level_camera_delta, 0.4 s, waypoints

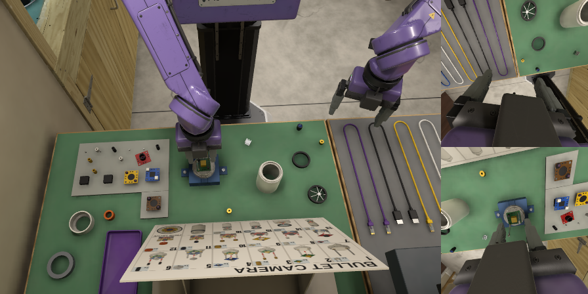R -46 697 340, 1 100 -1, -100 1 -7, 42. L 314 622 413, 0 100 0, -94 0 33, 94. Base. Camera 796, 0 89 46, 100 0 0

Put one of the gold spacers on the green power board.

R428480500500523500481 L500500500 B500500500
